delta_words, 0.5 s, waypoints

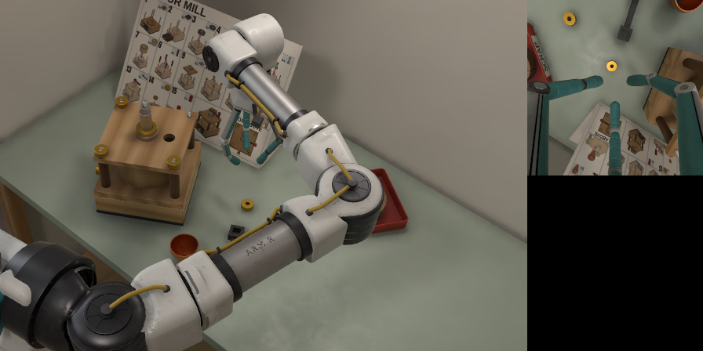R 42 1102 1064, -1 100 -1, -92 0 40, 39, tips 0 -26 199, 22 13 200, -23 13 200. Camera 1272, 5 74 67, 100 -7 0

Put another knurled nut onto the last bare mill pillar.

R right 9 down 151 away 1 ccw 24 open 1t500500500i500500500m500500500
